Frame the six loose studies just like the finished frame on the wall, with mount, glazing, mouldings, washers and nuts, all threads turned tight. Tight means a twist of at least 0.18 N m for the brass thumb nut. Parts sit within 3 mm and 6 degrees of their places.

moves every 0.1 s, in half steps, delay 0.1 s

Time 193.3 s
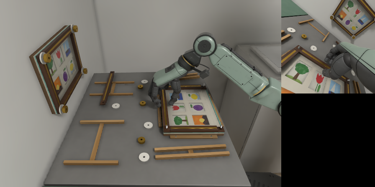C535 R518617405498600502400498505029t519530649i531578650m508579650r486552568e619599375

R452464533r500499506
R430476547r500499506
R417486555498500499500r500498505
R413494557r500498504
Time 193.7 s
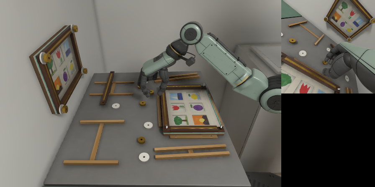C535 R508609412498600501400498505027t519533649i531579650m508578650r486550575e606595381

R412498559
R412498559502500501500
R413498557502498501500r500500501
R416500557
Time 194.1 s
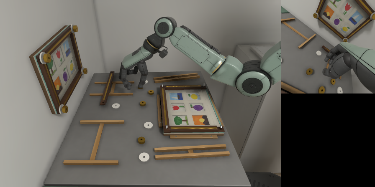C535 R489609426500600501400500505027t519533649i531579650m508578650r487548579e589585392

R421500553
R426500549499500502500
R434502545
R444508537
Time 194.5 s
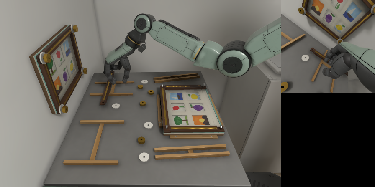C535 R471609438501600500400501504027t519533649i531579650m508578650r487548580e574571401

R452512533
R454514532
R459516528502500501500
R469518520
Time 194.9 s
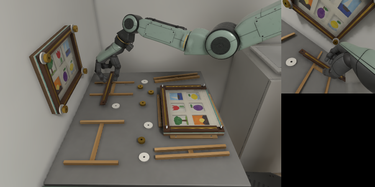C535 R460611446500600499400500504027t519533649i531579650m508578650r486548580e565558407

R483512510
hold
hold
hold
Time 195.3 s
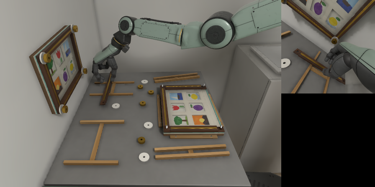C535 R456613449500600500400500504027t519533649i531579650m508578650r486548580e560550410

R498512499
R498524499
R500532500
R500534500
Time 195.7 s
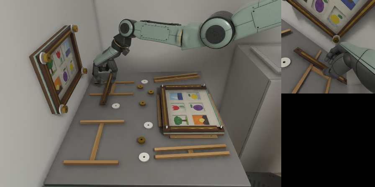C535 R456617448500600500400500504027t519533649i531579650m508578650r486548580e560549410

R500528500
R501516498
R501508498
R500502500
